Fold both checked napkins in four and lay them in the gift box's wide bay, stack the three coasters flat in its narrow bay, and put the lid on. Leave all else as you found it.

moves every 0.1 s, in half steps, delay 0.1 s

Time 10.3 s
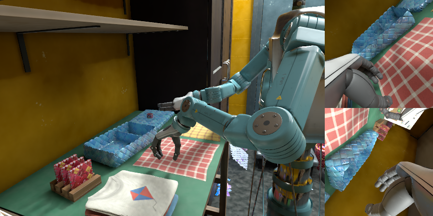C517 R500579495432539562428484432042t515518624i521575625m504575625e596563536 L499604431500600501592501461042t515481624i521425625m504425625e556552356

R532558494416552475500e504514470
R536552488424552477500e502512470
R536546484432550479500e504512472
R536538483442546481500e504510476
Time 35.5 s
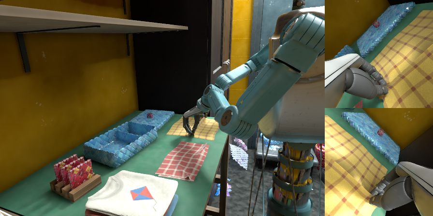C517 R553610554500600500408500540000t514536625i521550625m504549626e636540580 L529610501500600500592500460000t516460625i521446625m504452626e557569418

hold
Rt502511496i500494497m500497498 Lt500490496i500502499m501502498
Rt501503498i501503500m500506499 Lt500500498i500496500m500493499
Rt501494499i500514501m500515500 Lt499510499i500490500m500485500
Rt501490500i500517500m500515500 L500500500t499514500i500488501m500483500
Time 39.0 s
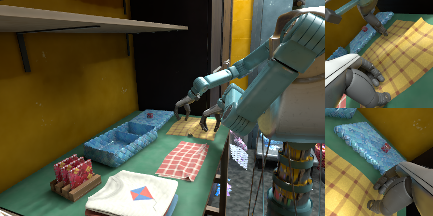C517 R521612549500600500408500540026t515527624i521567625m504568625e609547568 L554612507500600499592500460026t515474624i521433626m504433625e561568425

R486504506 L516506492
R482504508 L518506490
R480504510 L520506490
R486504508 L516506492
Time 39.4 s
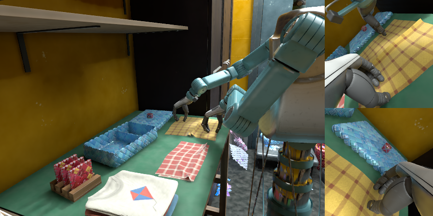C517 R518613550500600500408500540026t515526624i521567625m504567625e607547567 L557612506499600500592501460026t515473624i521432626m504433625e562570424

L508506494
R498504502i500501500
Li500501499
hold
R500490502t500495500i499507500m501506500 L502494498t499507500i500495499m500494500
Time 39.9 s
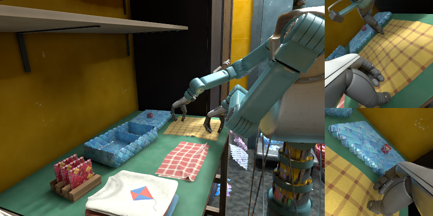C517 R517613550500600500408500539026t515526624i521567625m504567625e606547567 L559613505499600500592501460025t515473624i521433625m504433625e562570424

R502468502t500490500i499512500m501511500 L500470498t499512500i500491500m500491500
R514452502t500491500i500509500m500508500 L488452500t499510500
R536454504t500496500i500503500 L468454498t500504500i500496501
R562470509m499500500 L442470493500498500500
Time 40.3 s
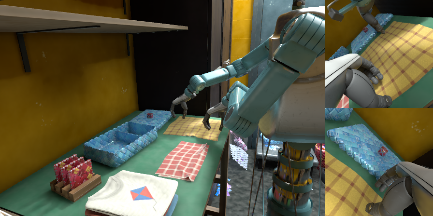C517 R519606551500600500408500539044t515518624i521577625m504576625e610544571 L557606505500600500592500460043t514483624i521425625m504425625e560569424

R588488511500498500500m500499500e573480543 L420488491t501499500e458482483
R600498511e583476541 L408498491500498500500e454480479
R602502511 L406500491e460480479
R590500509498498498500 L418500491500498500500e470484484
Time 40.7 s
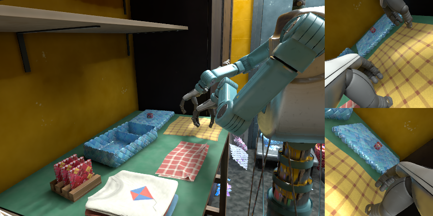C517 R537603553499600500408499539043t515518624i521576625m504576625e626540579 L540603503500600500592500461043t515482624i521424626m504424625e551565420

R570500509 L436502491e478488488
R544500507500498500500 L458502495500498502500e486492492
R520502502
L496500500
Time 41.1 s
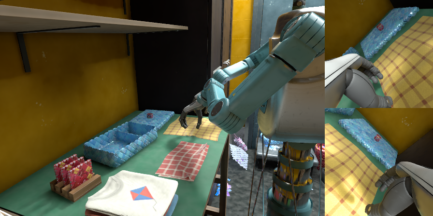C517 R550603555499600500407499538043t515518624i521576625m504575625e635536582 L528604501499600500593500462043t515482624i521424626m504424625e548563419

hold
hold
R498524496 L498524504
R496546494500502500500 L496546508500502500500
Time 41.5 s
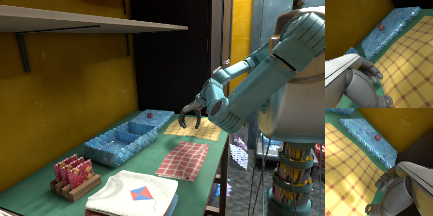C517 R550605555499600500407499538043t515518624i521576625m504576625e635537581 L528605501499600500593501462043t515482624i521424626m504424625e549563419

R498552494 L496552506
R498540498 L498540504
R500524500 L500524500
hold
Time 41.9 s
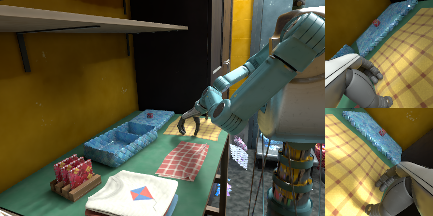C517 R550613554499600500408499538043t515518624i521576625m504575625e634541579 L527613503499600500592501462043t515482624i521425625m504424625e551564419

hold
hold
Rt501505500i500495500m500495500 Lt500496500i500505500m500505500
hold
Rm500495500 Li500505500
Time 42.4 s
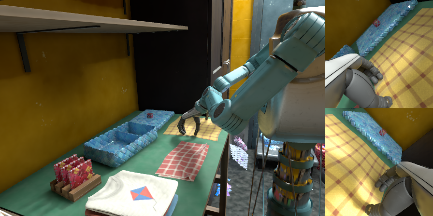C517 R550613554499600500408499538038t515519624i521572625m504572625e634541579 L527613503499600500592501461039t514481624i521427626m504427625e551564419

Rt500505500i500495500m500495500 Lt501496500i500506500m500505500
Rm500495500 Lt501496500i500506500
Rt500505500i500495500m500495500 Lt501496500i500506500m500505500
Rt501506500i500495500m500495500 Lt501496500i500506500m500505500
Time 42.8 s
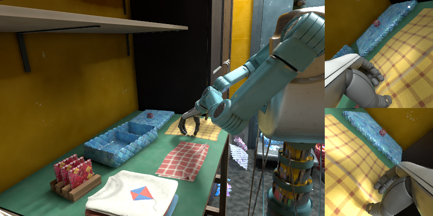C517 R550613554499600500408499538031t514521625i521567625m504566625e634541579 L527613503499600500592501461032t514479624i521432626m504432625e551564419

Rt501506500i501495500m500495500 Lt501496500i500506500m500505500
Rt501506500i501495500m500495500 Lt501495500i500506500m500505500
Rt501507500i500495500m500495500 Lt500495500i500507499m500505500
Rt500507500i500495500m500495500 Lt500495500i500507499m500505500
